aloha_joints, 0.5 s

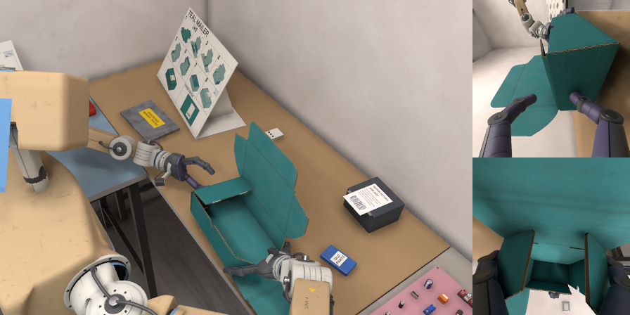R joints 96 57 -115 105 -26 21 -26, 420 -183 46, 13 74 -66, -98 18 0, 126, tips 0 -83 139, 0 85 138. L joints 43 43 -72 94 3 28 53, 457 61 102, 34 -94 9, 4 -8 -100, 54, tips 0 39 145, 0 -31 146. Torso joints 418. Base. Camera -59 -659 1019, 47 56 -68, 78 -62 3
[0.759, 0.754, -1.248, 1.642, 0.059, 0.483, 0.918, 0.42, 0.000, 0.039, 0.145, 0.000, -0.031, 0.146, 1.682, 0.992, -2.003, 1.825, -0.453, 0.375, -0.449, 1.00, 0.000, -0.083, 0.139, 0.000, 0.085, 0.138, 0.418, 0.000, 0.000, 0.000]

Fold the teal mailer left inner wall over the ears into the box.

[0.753, 0.738, -1.247, 1.632, 0.065, 0.492, 0.920, 0.59, 0.000, 0.046, 0.147, 0.000, -0.044, 0.146, 1.682, 0.981, -2.003, 1.825, -0.454, 0.372, -0.447, 1.00, 0.000, -0.064, 0.147, 0.000, 0.054, 0.149, 0.418, 0.000, 0.000, 0.000]
